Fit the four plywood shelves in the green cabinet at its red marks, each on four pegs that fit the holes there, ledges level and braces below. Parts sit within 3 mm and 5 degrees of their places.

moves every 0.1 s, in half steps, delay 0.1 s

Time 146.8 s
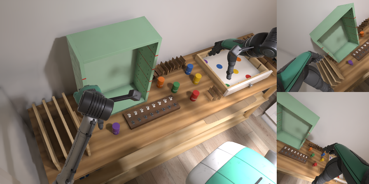C554 R590642393500600500466501594096t515488623i521606624m504606625r487607622l472604602e661648349 L483655345500600499536499407096t515512623i521394624m504394625r487393622l472396602e469665265

hold
Lm500502500
Li498500500m500519499r500511501l500502501
Li496500500m500544485r500542494l502524507
Li495500500m501555462r502563467l506554496
Lm502541456r503551448l507561468
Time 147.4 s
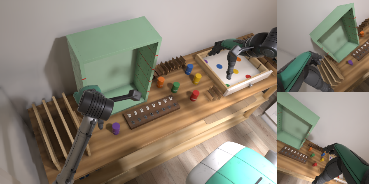C554 R590642393500600500466500594096t515488623i521606624m504606625r487607622l472604602e661648349 L483655345500600499536499407086t515512623i518395624m504428617r487423620l473411608e469665265

Li498500500m502518469l505539455
Lm501504487l501511465
Lm500501494l500499484
Li500501500m500500495r500499495l500499494
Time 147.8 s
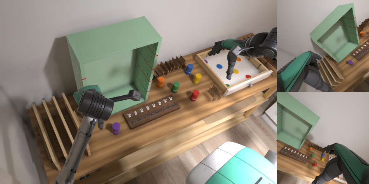C554 R590642393500600500466500594096t515488623i521606624m504606625r487607622l472604602e661648349 L483655345500600499536499407072t515512623i516395624m506456578r490461571l478462564e469665265

L504502505500502500500t500494501i500506501l501500497
L510508514499506502500t500489501i500511501
L521518526498510503500t500488501i500515501
L533528541497516505500t500487500i500514500
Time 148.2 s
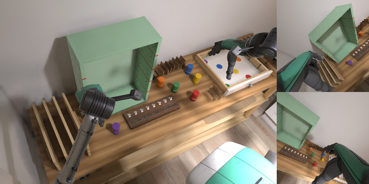C554 R590642392500600500466500594096t515488623i521606624m504606625r487607622l472604602e661648349 L484656347500600499533499406059t515504624i516404625m506456574r490460567l479461560e470665266

L547540553497524508500t500487500i500513500
L557552559497528508500t500487500i500513500
L561560560496530507500t500487500i500513500e506498535
L563564556494532508500t500489500i500512500
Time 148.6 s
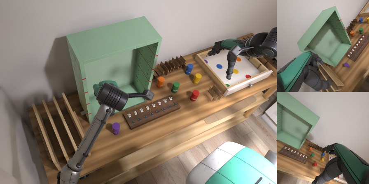C554 R590643393500600500466501594096t515488623i521606624m504606625r487607622l472604602e661648349 L495666358494600497515498401035t515489624i516421625m506456574r490460566l479461560e470665272

L567566551494534508500t500490500i500512500
L567568547494534508500t500491500i500504500
L568570542494534508500t500491500i500505500
L567572540494534508500t500497499i500506499r500500499l500500499e511504541
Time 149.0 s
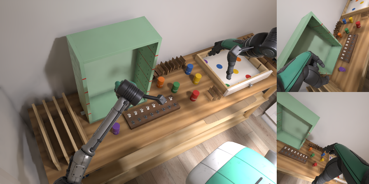C554 R590643393500600500466500594096t515488623i521606624m504606625r487607622l472604602e661648349 L509681369486599494491493401017t515476624i516433625m506456574r490460566l479461560e472666281

L567574537497534508500t501484495i502521494m500500498r500500497l500500498
R501498498 L567576532497534508500t500497500i500501500m500500501r499500500l500499500
L568576531496534507500t501488497i501509497m500500499r500500499l500500499
L568576528496534507500t499506502i498490503m500500501r500500501l500500501
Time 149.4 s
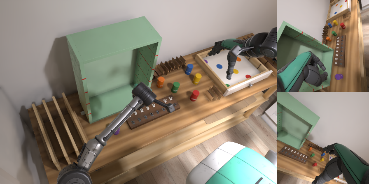C554 R590642392500600500466500594096t515488623i521606624m504606625r487607622l472604602e661648349 L523697377478597495466488407001t516466623i516443623m506456574r490460565l479461559e474667291

L564576526497534508500t500505502e519512544
L561572521497532508500t499507502r500500501
L554562516498528506500
L544552513499522504500
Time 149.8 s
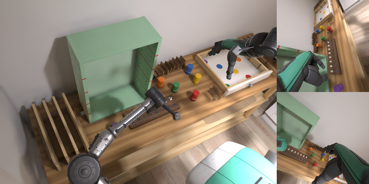C554 R590642393500600500466501594096t515488623i521606624m504606625r487607622l472604602e661648349 L537713383471596498445482418009t515470624i515437625m506456574r490460566l479461560e479670302

L531538508499516502500i500499500
L519524503499510502500
L511512502500506500500
hold
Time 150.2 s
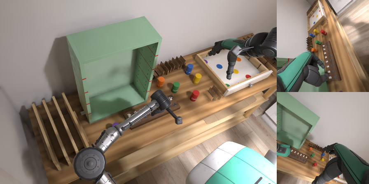C554 R590642393500600500466501594096t515488623i521606624m504606625r487607622l472604602e661648349 L543721384469595501437480425009t515471624i515436625m506456574r490460566l479461560e482673307

hold
hold
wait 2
B504501502
B511501505
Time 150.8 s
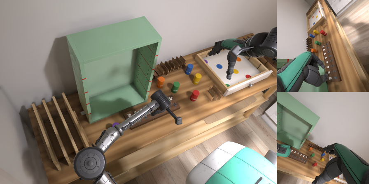C554 R590642393500600500466500594096t515488623i521606624m504606625r487607622l472604602e661648349 L543721384469595501436480425009t515471624i515436625m506456574r490460566l479461560e482674308

B518502509
B523503512
B528504515
B532505517
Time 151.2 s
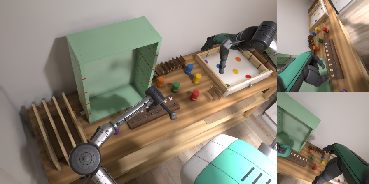C554 R582642400500600500463500593096t515488623i521606624m504606625r487607622l472604602e656648356 L536721390469595500439480423009t515471624i515436625m506456574r490460566l479461560e478674311

B535505518
L500500500 B536505518
B535505518
B533505517
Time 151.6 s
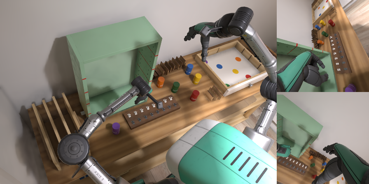C554 R567642413500600500458501591096t515488623i521606624m504606625r487607622l472604602e644648373 L522721401469595499443480420009t515471624i515436625m506456574r490460566l479461560e468674318

B530504515
B525504513
B520503510
B514502507
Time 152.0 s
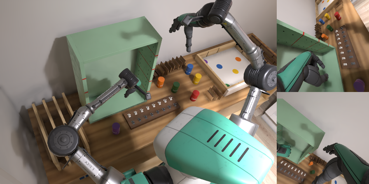C554 R555643423500600499454501589096t515488623i521606624m504606625r487607622l472604602e632648386 L510722409469595497446480418009t515471624i515436625m506456574r490460566l479461560e460674324

hold
hold
hold
hold
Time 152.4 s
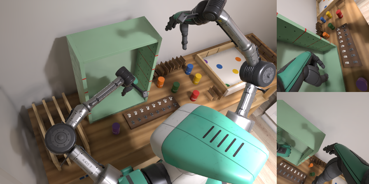C554 R552642424500600499453501588096t515488623i521606624m504606625r487607622l472604602e629648390 L507721410469595497447480417009t515471624i515436625m506456574r490460566l479461560e457674325

hold
hold
hold
hold
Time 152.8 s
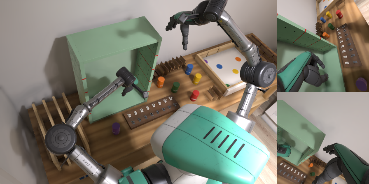C554 R552643424500600499453501588096t515488623i521606624m504606625r487607622l472604602e629648390 L507721410469595497447480417009t515471624i515436625m506456574r490460566l479461560e457674325

hold
hold
L509504501501502498500
L521510504501506498500
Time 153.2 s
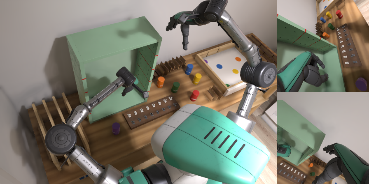C554 R553642424500600500453500588096t515488623i521606624m504606625r487607622l472604602e629648390 L508721410469595497447481417009t515471624i515436625m506456574r490460566l479461560e457674325

L537518505502512497500
L555524508502516494500
L571532509503520492500
L582540511504522491500e520516535
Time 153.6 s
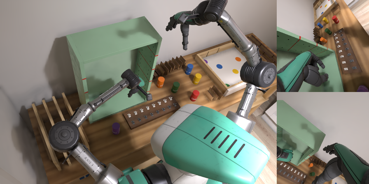C554 R552642424500600500453501588096t515488623i521606624m504606625r487607622l472604602e629648390 L517726411473596501439483423009t515471624i515436625m506456574r490460566l479461560e459676329

L586544511505524489500
L587546514507526490500
L584548517508526488500
L579552521508524488500
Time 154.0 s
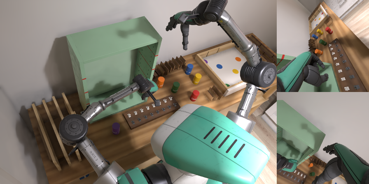C554 R552642424500600500453500588096t515488623i521606624m504606625r487607622l472604602e629648390 L536736415480598509424491435009t515471624i515436625m506456574r490460566l479461560e464681338

L569560529508522488500e533544541
L558566536509520489500e530548534
L533570541509514489500e522552524
L510570540510508492500e513552513
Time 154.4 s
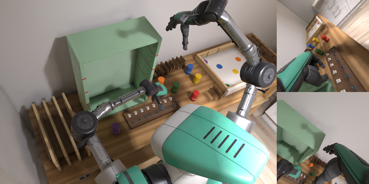C554 R553642424500600500453501588096t515488623i521606624m504606625r487607622l472604602e629648390 L551749422490598517415500448009t515471624i515436625m506456574r490460566l479461560e471691346

L494564527506504494500e504544505
L490552515503502495500e498532499
L493536507e498520499
L497524501
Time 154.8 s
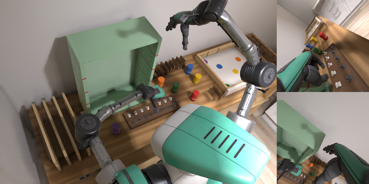C554 R552642424500600500453501588096t515488623i521606624m504606625r487607622l472604602e629648390 L550762427495598520413506451009t515471624i515436625m506456574r490460566l479461560e473700348

hold
L500502500
hold
hold
L499506497498496499500
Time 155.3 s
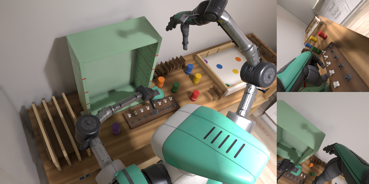C554 R552642424500600500453500588096t515488623i521606624m504606625r487607622l472604602e629648390 L550764427495598521413506451009t515471624i515436625m506456574r490460566l479461560e473702348

L501514496497494501500
L501520496
L501520496
L499520497
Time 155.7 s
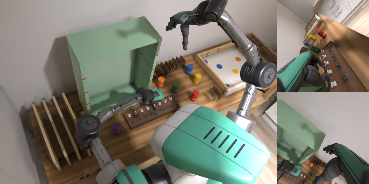C554 R553642424500600500453501588096t515488623i521606624m504606625r487607622l472604602e629648390 L550768426494598519415505448009t515471624i515436625m506456574r490460566l479461560e473702349

L501520498
L500514500
L500508500
hold
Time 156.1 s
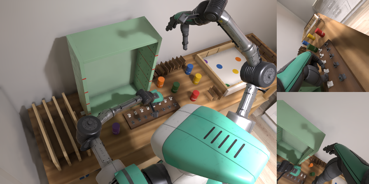C554 R552642424500600500453501588096t515488623i521606624m504606625r487607622l472604602e629648390 L550771426494598519415505448009t515471624i515436625m506456574r490460566l479461560e474705349

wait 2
Lt500496500i500504500
hold
Lt500496500i500505500
Lt500496500i501505500
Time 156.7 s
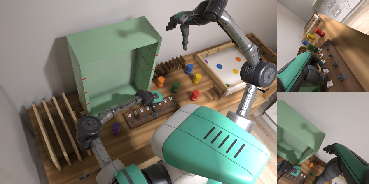C554 R552642424500600500453501588096t515488623i521606624m504606625r487607622l472604602e629648390 L551772426494598519415505448005t515468624i515439625m506456574r490460566l479461560e474705349

Li501505500
Lt500501500i500501500
Lt500497499i500505498m500500499r500500499l500500499
Lm500500497r500500497l500500498
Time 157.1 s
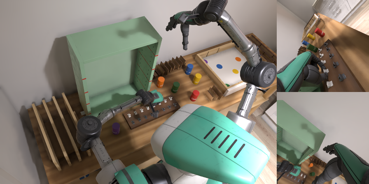C554 R553642424500600500453501588096t515488623i521606624m504606625r487607622l472604602e629648390 L551772426494598520415505448002t515466624i516441626m506456574r490460566l479461560e474705349

Lt501495499i501506499l501500497
Li501505499m500500497r500500497
Lm500500497r500499498l501499498
Lr500499498
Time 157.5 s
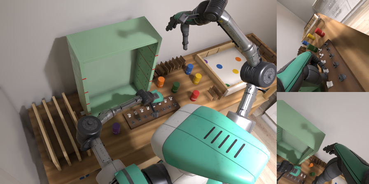C554 R553642424500600500453501588096t515488623i521606624m504606625r487607622l472604602e629648390 L551772426494598520415505448002t515466624i516442626m506456571r490460563l479461557e474705349

Lm500500498l500499499
hold
L500498500
L500496500
L500492500
L498492499
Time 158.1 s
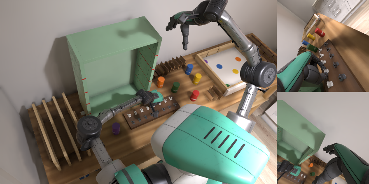C554 R553642424500600500453501588096t515488623i521606624m504606625r487607622l472604602e629648390 L551771426494598519415505448002t515466624i516442626m506456568r490459561l479460555e474705349

hold
L500498500
hold
hold
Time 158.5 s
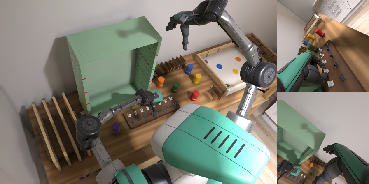C554 R553642424500600500453501588096t515488623i521606624m504606625r487607622l472604602e629648390 L550771426494598519415505448002t515466624i516442626m506456568r490459561l479460555e473704349

L501484498
L501468498
L502446497
L504436493502500501500e495462497
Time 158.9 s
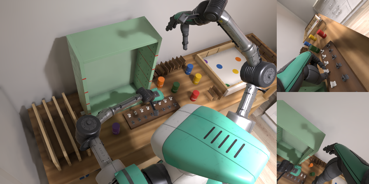C554 R552642424500600500453501588096t515488623i521606624m504606625r487607622l472604602e629648390 L550766426494598520415505448002t515466624i516442626m506456568r490459561l479460555e473703348

L500446493508508510500
L495466489513518520500
L491482489515524524500
L487490491517524525500
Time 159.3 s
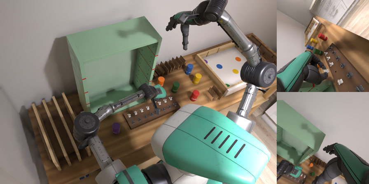C554 R553642424500600500453501588096t515488623i521606624m504606625r487607622l472604602e629648390 L550756425487595527410500456002t515466624i516442626m506456568r490459561l479460555e472696348

L484494492517522525500
L482494491515522524500
L482496491515524524500
L481496492515524524500e494474491
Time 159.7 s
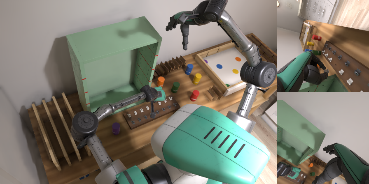C554 R553642424500600500453501588096t515488623i521606624m504606625r487607622l472604602e629648390 L546754423475587542405487471002t515466624i516442626m506456568r490459561l479460555e471692346

L480498494515524524500e496476492
L477500495517522525500
L477500495517522525500
L477500495514524526500
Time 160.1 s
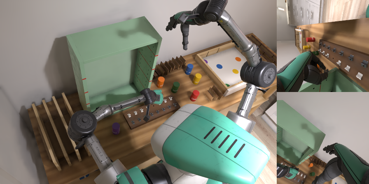C554 R553642424500600500453501588096t515488623i521606624m504606625r487607622l472604602e629648390 L541753423469576557405471486002t515466624i516442626m506456568r490459561l479460555e470687344

L477500499514524526500
L476502503517522525500
L477502506518522524500
L477502506517522525500
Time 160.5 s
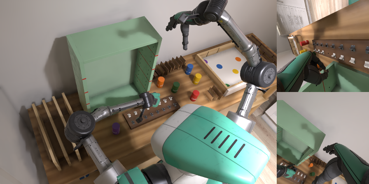C554 R552642424500600500453501588096t515488623i521606624m504606625r487607622l472604602e629648390 L536753423467562571411454498002t515466624i516442626m506456568r490459561l479460555e468685343

L476502508517522525500
L476502508517522525500
L476500511517522525500
L477502513517522525500
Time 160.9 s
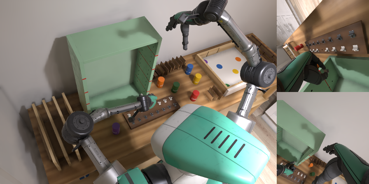C554 R552642424500600500453501588096t515488623i521606624m504606625r487607622l472604602e629648390 L530753426469546583422438505002t515466624i516442626m506456568r490459561l479460555e467683341

L478502515518522524500e497488493
L480502513518520524500e499494497
L480500513517520525500
L477504513517522525500
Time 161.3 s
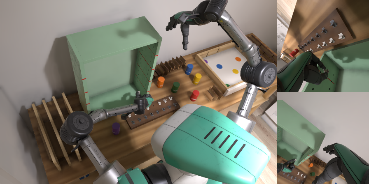C554 R553643424500600500453501588096t515488623i521606624m504606625r487607622l472604602e629648390 L526753429477529593436424508002t515466624i516442626m506456568r490459561l479460555e466681340

L476498518517522525500
L478502515517520525500
L480500516518520527500
L482502517517520525500
